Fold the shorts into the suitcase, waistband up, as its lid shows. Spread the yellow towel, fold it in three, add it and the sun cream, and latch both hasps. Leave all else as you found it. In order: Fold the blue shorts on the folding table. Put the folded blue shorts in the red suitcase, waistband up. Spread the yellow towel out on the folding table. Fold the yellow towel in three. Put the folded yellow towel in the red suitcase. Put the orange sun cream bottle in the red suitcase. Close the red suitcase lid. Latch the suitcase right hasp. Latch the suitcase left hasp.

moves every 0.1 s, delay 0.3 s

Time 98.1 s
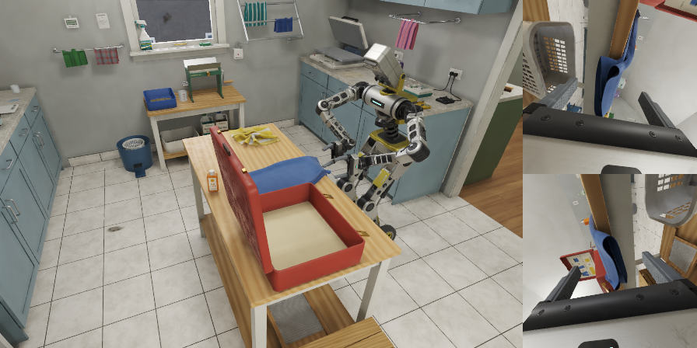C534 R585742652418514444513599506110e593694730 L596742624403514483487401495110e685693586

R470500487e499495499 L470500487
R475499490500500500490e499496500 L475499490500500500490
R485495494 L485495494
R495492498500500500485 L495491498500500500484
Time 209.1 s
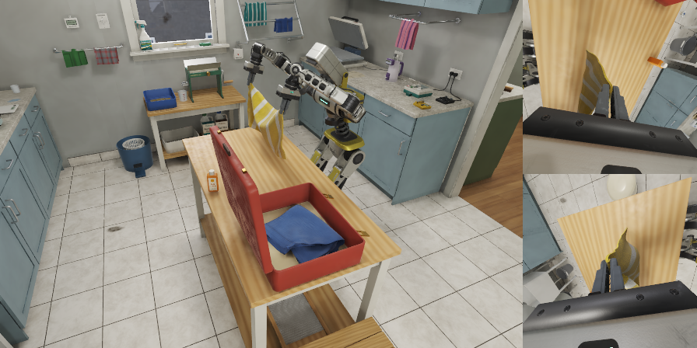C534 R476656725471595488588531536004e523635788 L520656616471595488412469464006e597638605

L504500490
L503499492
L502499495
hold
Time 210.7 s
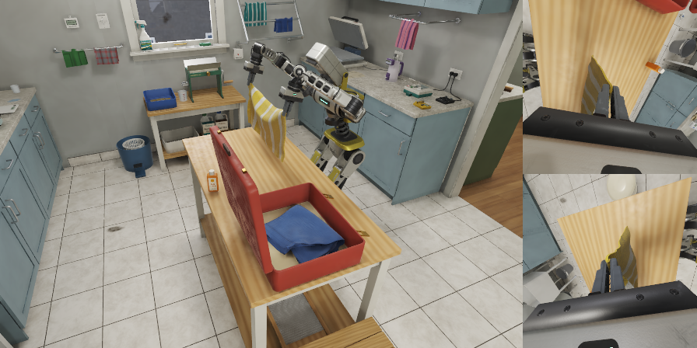C534 R476656725471595488588531536004e523635788 L523656610471595488412469464006e600640603

hold
hold
hold
hold
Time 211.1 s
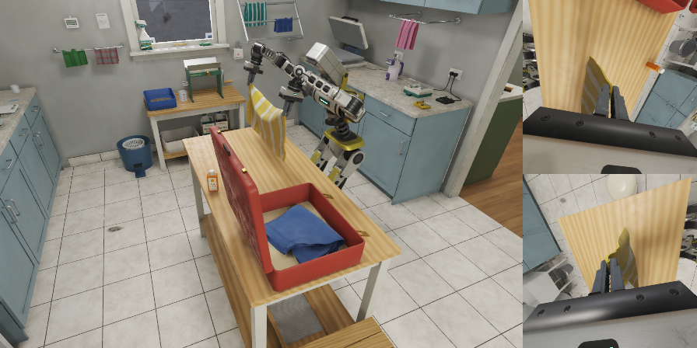C534 R476656724471595488588531536004e523635788 L523656610471595488412469464006e600640603

hold
hold
hold
hold
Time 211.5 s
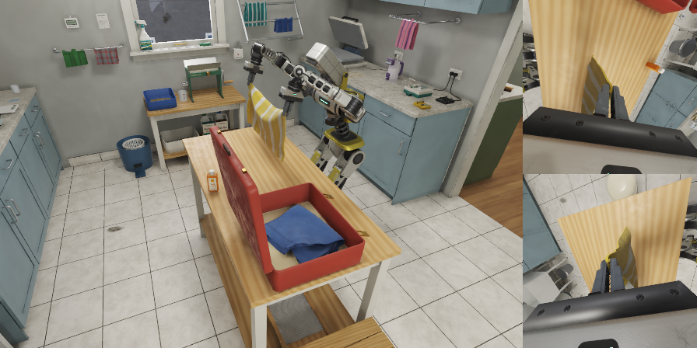C534 R476656724471595488588531536004e523635788 L523656610471595488412469464006e600640603

hold
hold
hold
hold
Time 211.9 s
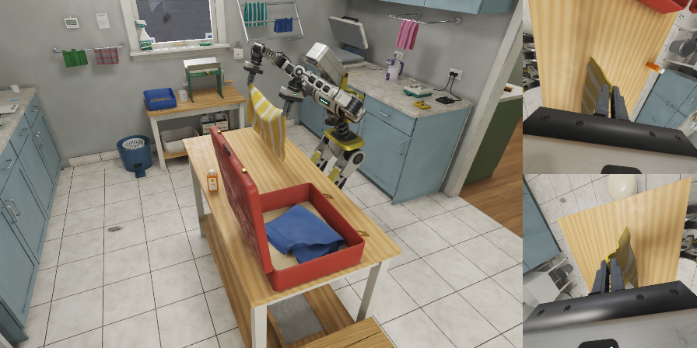C534 R476656724471595488588531536004e523635788 L523656610471595488412469464006e600640603

hold
hold
hold
hold
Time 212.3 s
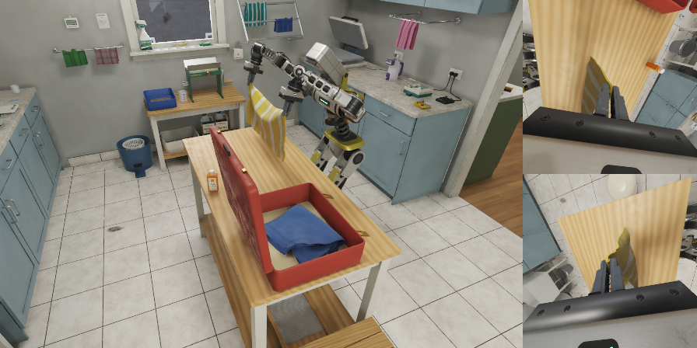C534 R476656725471595488588531536004e523635788 L523656610471595488412469464006e600640603

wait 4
R494501498499500501500 L495501498499500501490
R489501497499500503500 L490501495499500502500
R485502495499500504500 L487502493499500503500
R484502494498500504500 L485502492499500504500
R482502494498500504500e498500494 L483502491498500504500
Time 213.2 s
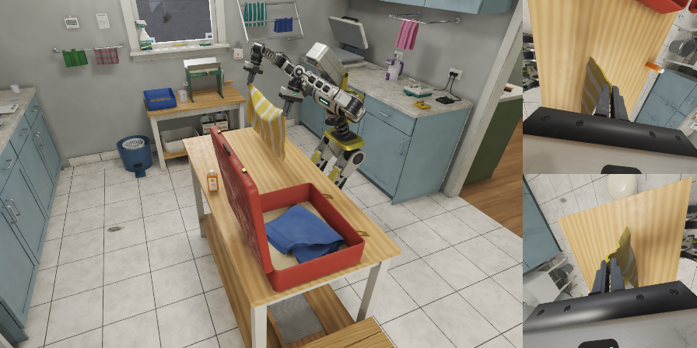C534 R474656724471595488588532536004e523635787 L521656609470595488412468464004e599640604

R480502494498500505500 L482502491498500504500e494499504
R479501494498500505500 L481502490498500505500
R479502494498500505500 L481502489498500505500
R479502493498500505500 L480503489498500505500
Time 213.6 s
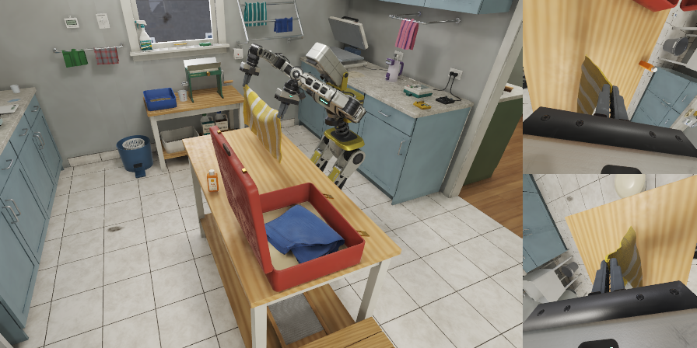C534 R467657721466593486586537536004e521636784 L514657606466593486414463465004e596640605

R478503494498500505500 L480502490498500505500
R479502494498500505500 L481502489498500505500
R480502494498500505500 L481502490498500505500
R481502494498500505500 L483502491498500505500
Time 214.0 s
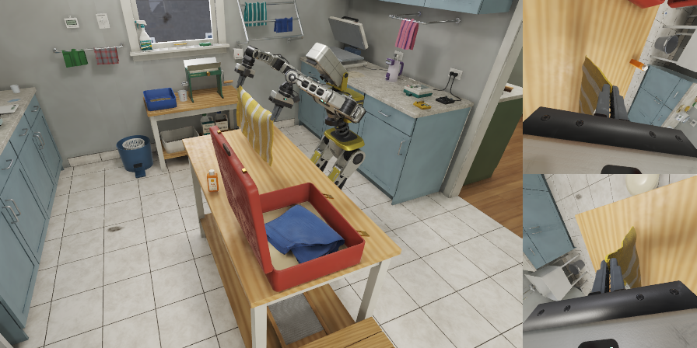C534 R457658719459590483583544534004e519637780 L506658601459590484417456466004e592642606

R483502495498500505500 L484501492498500504500
R486501496498500504500e498500495 L486501493498499503500
R488501497499500503500e499499494 L490501494498499503500
R493500498 L494501496
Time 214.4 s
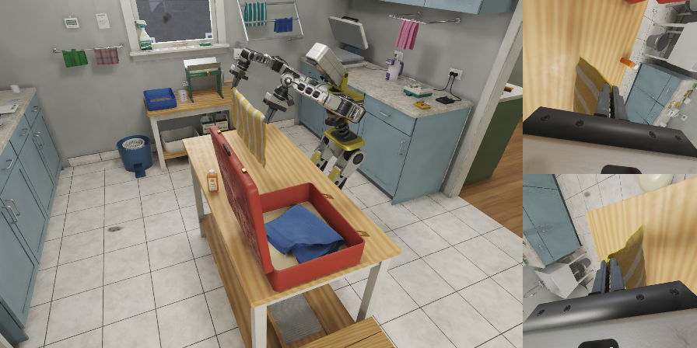C534 R449659716454587481580550533004e517639777 L498659597453587482420450467004e588643608

L498500498500500501500
hold
L501500500
hold
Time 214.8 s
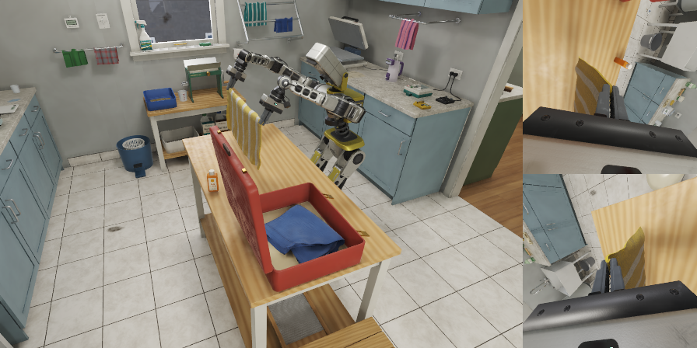C534 R445660715451585480578553533004e517639775 L494660595451585480421447468004e586644609

hold
hold
hold
hold
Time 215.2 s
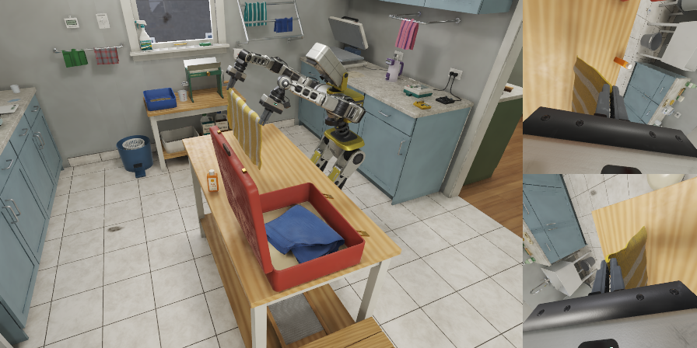C534 R445660715451585480578553533004e517639775 L494660595451585480422447468004e586644609

hold
hold
hold
hold
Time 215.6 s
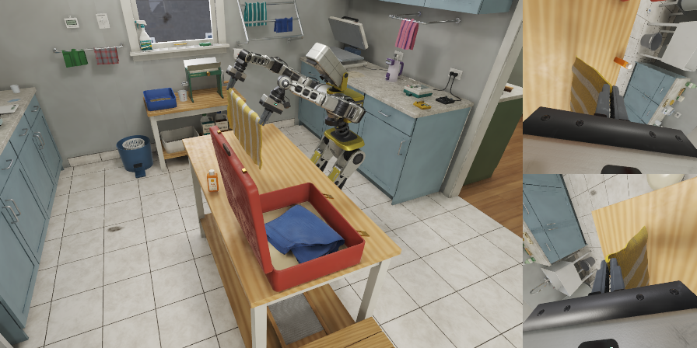C534 R445660715451585480578553533004e517639775 L494660595451585480421447468004e586644609

hold
hold
hold
hold
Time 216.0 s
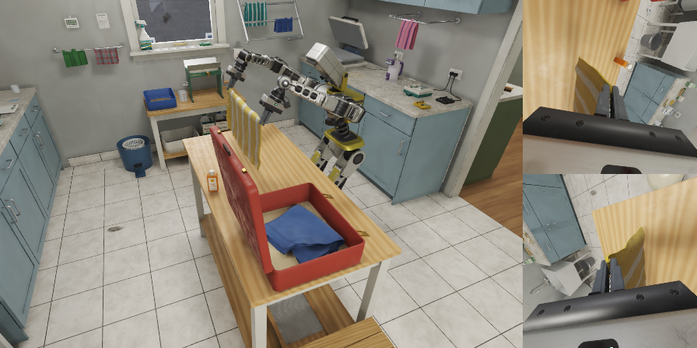C534 R445660715451585480578553533004e517639775 L494660595451585480421447468004e586644609

hold
hold
hold
hold
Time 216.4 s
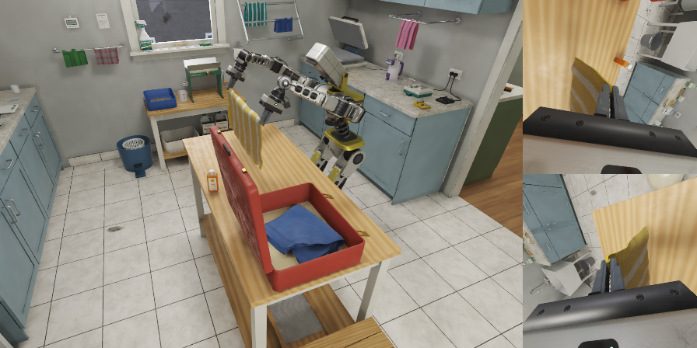C534 R445660715451585480578553533004e517639775 L494660595451585480421447468004e586644609

hold
hold
hold
hold
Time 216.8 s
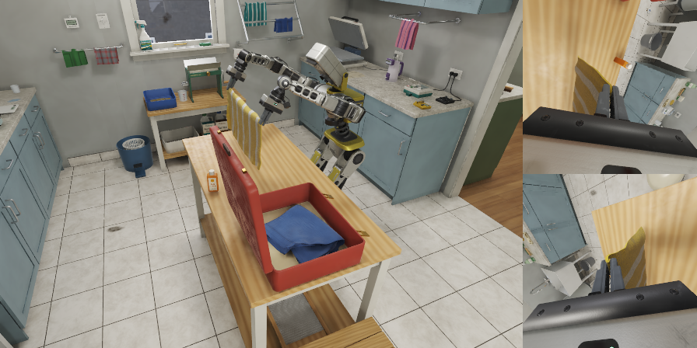C534 R445660715451585480578553533004e517639775 L494660595451585480421447468004e586644609

hold
hold
hold
hold
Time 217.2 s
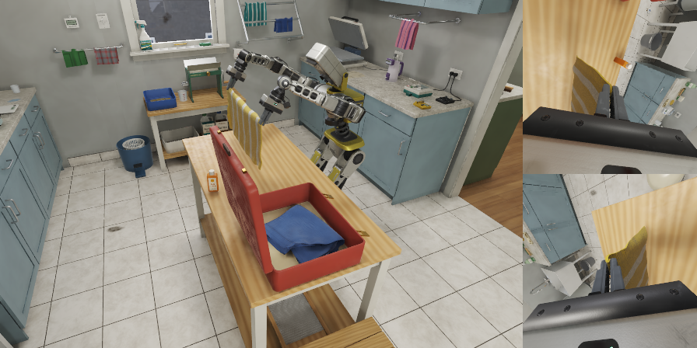C534 R445660715451585480578553533004e517639775 L494660595451585480421447468004e586644609

hold
hold
hold
hold
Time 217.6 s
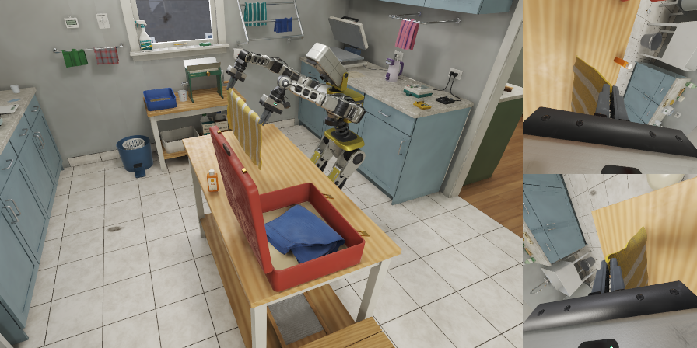C534 R445660715451585480578553533004e517639775 L494660595451585480421447468004e586644609

hold
hold
hold
hold
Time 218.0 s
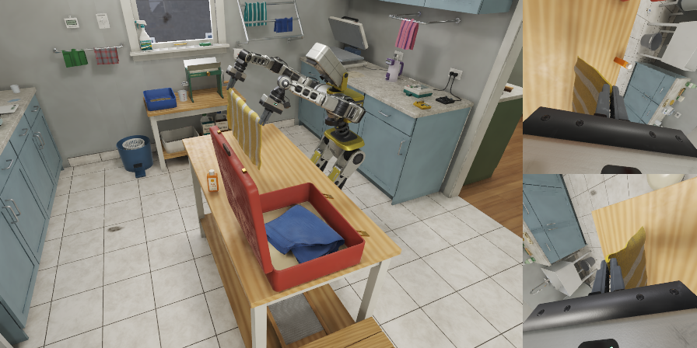C534 R445660715451585480578553533004e517639775 L494660595451585480421447468004e586644609

hold
hold
R499506500 L499505499
R498512500 L498512499
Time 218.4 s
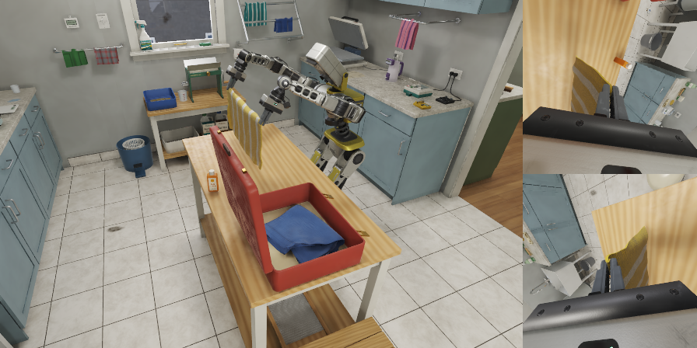C534 R445660715451585480578553533004e517639775 L494660595451585480421447468004e586644609

R497516500 L498516498e504503495
R498516501 L500516498e505504494
R499516502 L501515498e505507493
R500516502 L502517499e505508492
